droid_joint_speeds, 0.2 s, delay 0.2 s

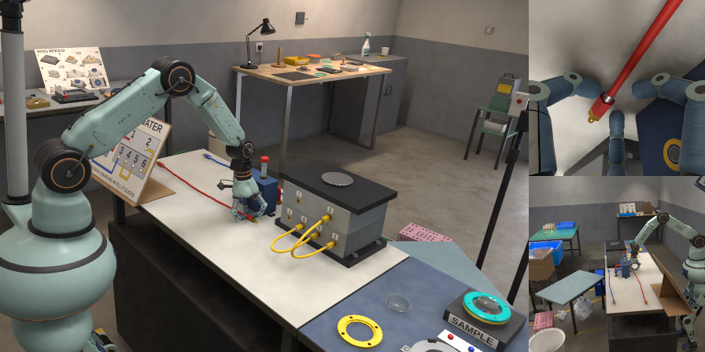R joints 6 44 93 -13 31 4, 550 -94 853, 9 -14 -99, 100 2 9, 36, tips 0 -26 133, 22 13 132, -23 13 133. Torso joints 298. Base. Camera -357 -1106 1612, 63 66 -40, 74 -67 7

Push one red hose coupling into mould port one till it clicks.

[0.00, 0.00, 0.00, 0.00, 0.00, 0.00, 0.81, 0.000, 0.022, -0.001, -0.024, -0.013, 0.001, 0.020, -0.010, 0.000, 0.000, 0.000, 0.000, 0.00]
